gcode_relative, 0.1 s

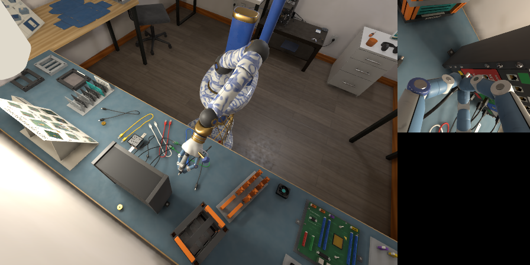R 702 79 201, 71 -9 -70, 23 -90 36, 3, tips 0 -13 145, 2 1 140, -12 7 146. Base. Camera 937 221 953, -49 -18 -85, -45 89 7

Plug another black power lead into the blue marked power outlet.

G91 G1 X-2.2 Y-13.5 Z-12.8 A0.0 B0.0 C0.0 S0.0
